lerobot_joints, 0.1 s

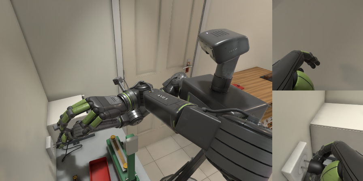R joints 52 8 -22 57 -20 -80 112, 716 -286 152, 59 4 -81, 5 -100 -1, 28, tips 15 28 123, 24 71 125, 6 70 124, -10 42 56, -22 42 51. L joints 126 15 -104 106 34 -102 115, 566 48 528, 80 14 -58, -50 -36 -79, 70, tips 15 -4 124, 24 -89 125, 7 -89 125, -10 -40 66, -21 -39 59. Torso joints 451. Base. Camera 514 378 814, -29 -81 -51, -94 34 -1
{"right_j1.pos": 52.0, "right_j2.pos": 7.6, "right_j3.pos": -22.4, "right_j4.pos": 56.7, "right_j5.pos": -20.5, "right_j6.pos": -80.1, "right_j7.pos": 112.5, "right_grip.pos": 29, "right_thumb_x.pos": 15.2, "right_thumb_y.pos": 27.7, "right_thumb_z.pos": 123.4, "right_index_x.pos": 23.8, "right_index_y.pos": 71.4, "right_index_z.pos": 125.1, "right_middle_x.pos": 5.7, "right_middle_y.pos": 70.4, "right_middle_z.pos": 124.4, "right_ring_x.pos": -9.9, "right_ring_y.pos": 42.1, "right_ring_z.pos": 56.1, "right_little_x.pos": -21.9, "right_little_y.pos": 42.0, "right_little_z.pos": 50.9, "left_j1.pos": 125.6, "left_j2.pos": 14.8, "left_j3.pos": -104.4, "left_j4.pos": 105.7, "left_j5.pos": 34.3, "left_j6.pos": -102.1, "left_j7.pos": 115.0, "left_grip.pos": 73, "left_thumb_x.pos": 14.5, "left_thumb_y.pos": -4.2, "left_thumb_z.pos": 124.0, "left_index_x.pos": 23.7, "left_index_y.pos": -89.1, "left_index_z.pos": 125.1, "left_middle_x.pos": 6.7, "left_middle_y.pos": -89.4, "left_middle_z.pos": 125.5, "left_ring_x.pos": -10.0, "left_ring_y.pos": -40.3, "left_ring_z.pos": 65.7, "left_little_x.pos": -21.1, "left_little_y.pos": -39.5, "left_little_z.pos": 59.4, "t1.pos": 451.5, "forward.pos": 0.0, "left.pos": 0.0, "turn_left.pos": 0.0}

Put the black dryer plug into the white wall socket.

{"right_j1.pos": 53.7, "right_j2.pos": 6.7, "right_j3.pos": -22.4, "right_j4.pos": 53.3, "right_j5.pos": -21.2, "right_j6.pos": -79.7, "right_j7.pos": 113.9, "right_grip.pos": 14, "right_thumb_x.pos": 18.0, "right_thumb_y.pos": 51.4, "right_thumb_z.pos": 115.1, "right_index_x.pos": 22.6, "right_index_y.pos": 57.6, "right_index_z.pos": 121.8, "right_middle_x.pos": 5.5, "right_middle_y.pos": 58.6, "right_middle_z.pos": 120.4, "right_ring_x.pos": -10.4, "right_ring_y.pos": 41.6, "right_ring_z.pos": 56.8, "right_little_x.pos": -21.6, "right_little_y.pos": 42.0, "right_little_z.pos": 50.7, "left_j1.pos": 125.6, "left_j2.pos": 14.8, "left_j3.pos": -104.4, "left_j4.pos": 105.7, "left_j5.pos": 34.3, "left_j6.pos": -102.1, "left_j7.pos": 115.0, "left_grip.pos": 72, "left_thumb_x.pos": 14.6, "left_thumb_y.pos": -4.2, "left_thumb_z.pos": 124.0, "left_index_x.pos": 23.6, "left_index_y.pos": -89.0, "left_index_z.pos": 124.9, "left_middle_x.pos": 6.6, "left_middle_y.pos": -89.6, "left_middle_z.pos": 124.7, "left_ring_x.pos": -10.1, "left_ring_y.pos": -40.4, "left_ring_z.pos": 65.8, "left_little_x.pos": -20.8, "left_little_y.pos": -39.5, "left_little_z.pos": 59.5, "t1.pos": 451.5, "forward.pos": -0.1, "left.pos": -0.1, "turn_left.pos": 0.0}
